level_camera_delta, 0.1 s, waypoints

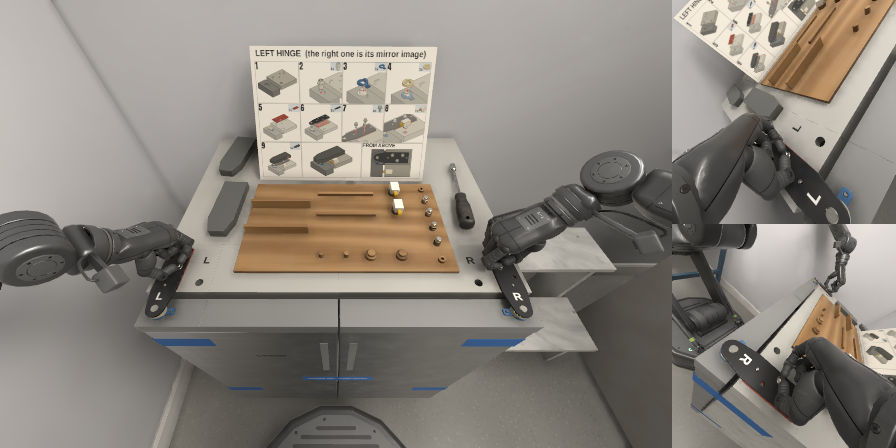R 316 460 286, -4 100 -2, -99 -4 -16, 0, tips 16 35 106, 20 55 108, 7 44 65, -10 41 58, -21 41 53. L -310 461 286, 1 100 3, -45 4 -89, 0, tips 18 -36 106, 18 -56 108, 7 -44 64, -10 -41 57, -21 -40 52. Base. Head 0 43. Camera 466, 0 76 65, 100 0 0

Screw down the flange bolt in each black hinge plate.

R502501498501538500500t503509496i501491494m500500499r500500499l500501499 L501501500500536500500t501493496i502510494m500500499r500500501l500499499 B500500500
